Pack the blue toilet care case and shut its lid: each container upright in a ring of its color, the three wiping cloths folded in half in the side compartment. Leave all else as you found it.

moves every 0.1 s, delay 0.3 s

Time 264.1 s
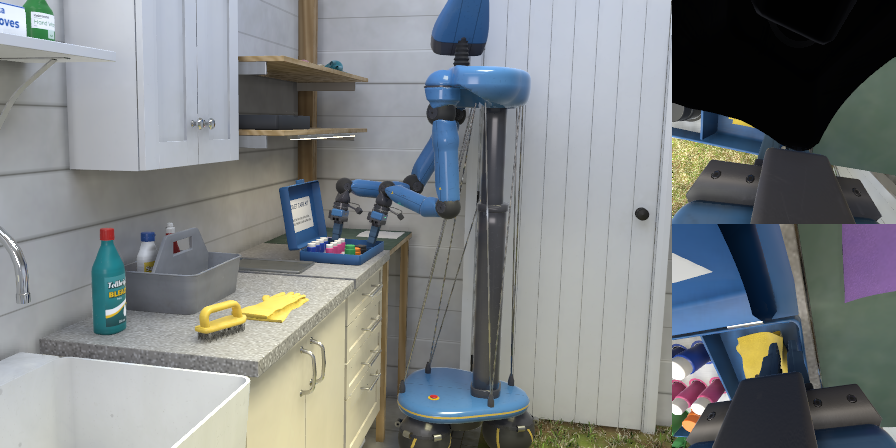C508 R502622999485599492531513594014e586569999 L539622999473596497531512594014e609581957

R501484505 L501483506
R501490503 L501490503
hold
hold
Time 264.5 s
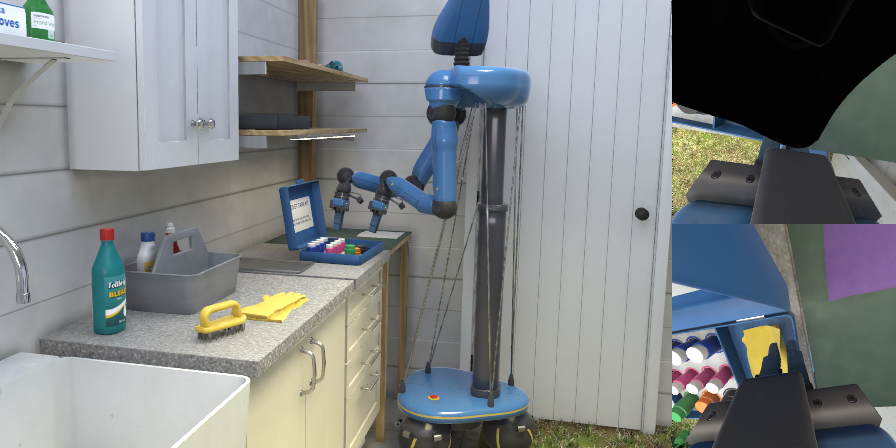C508 R503614999485599492532513594014e586570999 L540614999473596497532512594014e606582960

R503500510501503500529 L502500506500504500529
R507500522501507499500 L503500513500508500500
R510500533501511499500 L505500518500511500500
R512500540501513499500 L506500522501513499500
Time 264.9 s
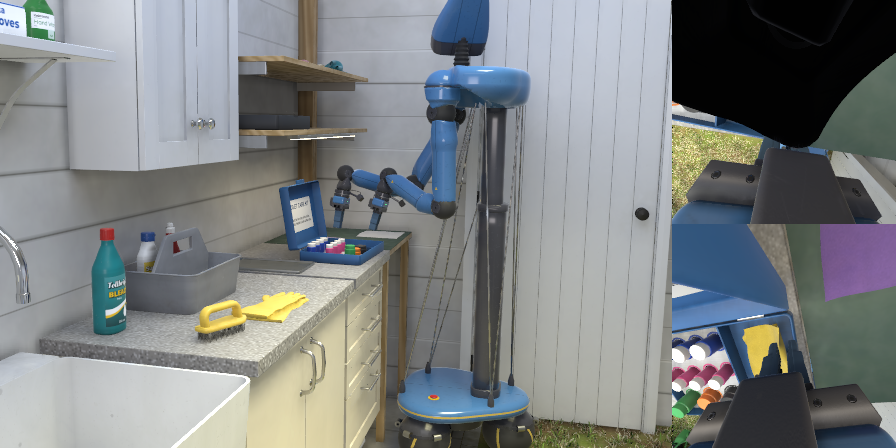C508 R503613999485599493533512594014e587570999 L540613999473596498534512593014e606582960

R515501543501514498500 L506501526501515499500
R515501544501515498500 L505502527501515499500
R516502544501516498500 L504501527501515498500
R517502544500516498500 L504501527501515498500
